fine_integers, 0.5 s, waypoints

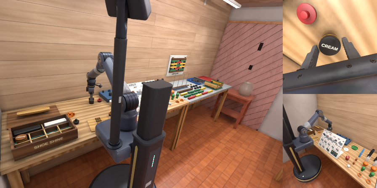R 634 8 52, 0 1 -100, -93 38 0, 58. Base. Camera -588 481 688, 68 -62 -39, -62 -77 12
63418,776,5240,-17470,26044,61,5815,0,0,0

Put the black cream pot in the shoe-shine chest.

63422,771,5142,-17467,26043,61,4390,3,4,1
